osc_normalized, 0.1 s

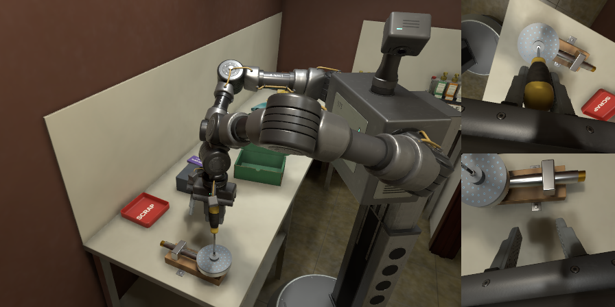R 577 -24 129, 21 46 -86, 92 -40 1, 50. L 537 129 249, 0 0 -100, 94 -35 0, 29. Base. Camera 591 825 908, -11 -84 -53, -99 12 3

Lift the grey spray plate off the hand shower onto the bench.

[0.000, 0.000, 0.000, 0.000, 0.000, 0.000, 0.09, 0.001, 0.002, -0.004, 0.004, 0.000, 0.299, 1.00, 0.000, 0.000, 0.000]
